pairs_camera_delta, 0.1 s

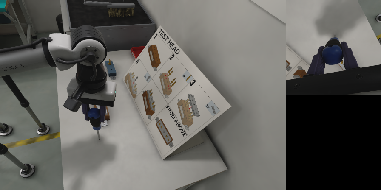R -138 62 506, -13 73 68, -99 -12 -6, 32. Camera 617, 13 -63 -77

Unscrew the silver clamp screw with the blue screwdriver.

position x=-1 y=-1 z=+7 rotation rx=+7.2 ry=+0.8 rz=+0.5 grip=-2
